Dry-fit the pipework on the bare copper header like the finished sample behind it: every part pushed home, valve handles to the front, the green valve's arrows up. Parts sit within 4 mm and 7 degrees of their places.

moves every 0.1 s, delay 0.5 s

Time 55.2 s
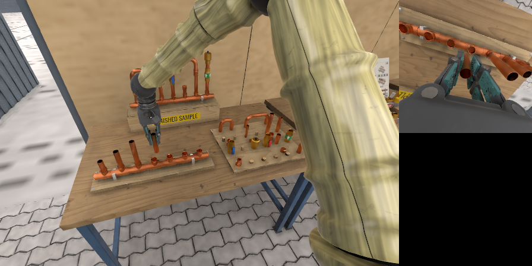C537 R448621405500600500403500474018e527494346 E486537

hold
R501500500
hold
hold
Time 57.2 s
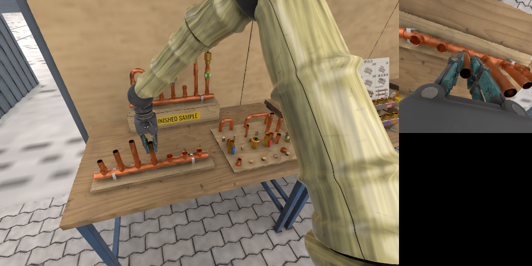C537 R445629401500600500404500474018e523496347 E486537

R500500500500500500500
hold
hold
hold
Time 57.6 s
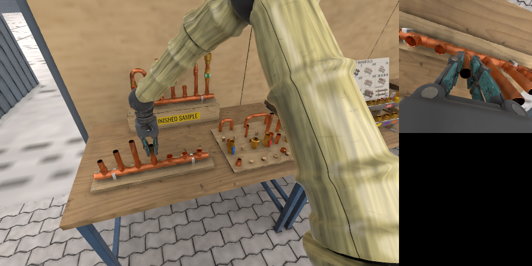C537 R445632401500600500403500474018e522497348 E486537

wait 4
R500500500500500500516
hold
hold
hold
R500498500
R500495499
R499490499
R499483499500500499500
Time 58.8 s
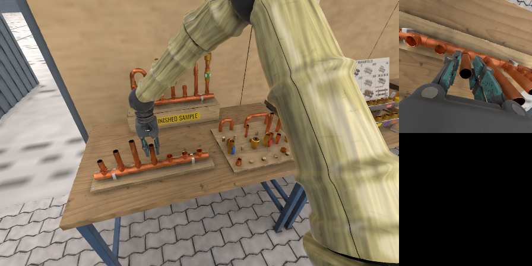C537 R445632401500600500403500474035e522497348 E486537

R501477500
R505474501
R511476503500500500504
R524485507e524494499
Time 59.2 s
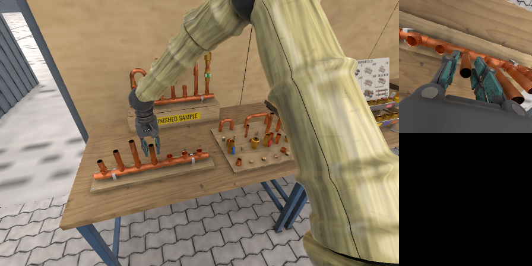C537 R445631401500600500403500474035e522496347 E486537

R536495511
R545503514
R549505515
R551506515e538502505
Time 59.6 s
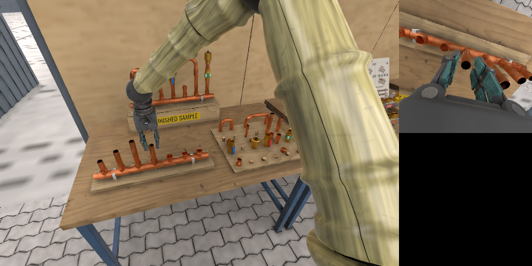C537 R446622401500600500403500474035e524492344 E486537

R551506516
R552507516
R552507516
R551506515e536505502
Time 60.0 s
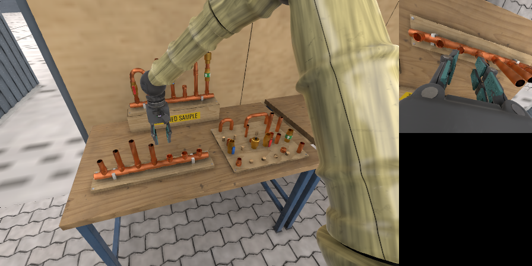C537 R460618405500600500404500474039e536490344 E486537

R551506515e537507502
R551507515500500500500
R551507515
R551506515
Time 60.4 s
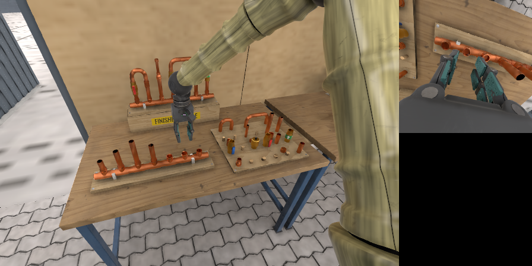C537 R485622412500600500404500474039e555491345 E486537

R550506515e533510499
R551507516e533512499
R552507516e532512498
R551506515e530511497
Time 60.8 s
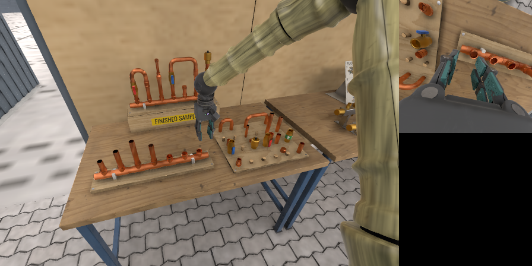C537 R505625418500600500404500474039e568494346 E486537

R550506515e529512497
R550506516e528513498
R551507515e527514497
R552507516e527515497
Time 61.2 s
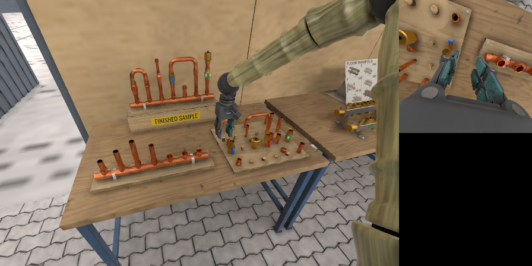C537 R527628425500600500404500474039e583498345 E486537

R551506515e526516497
R551506515e524515497
R551506515e522516498
R550506516e521517498
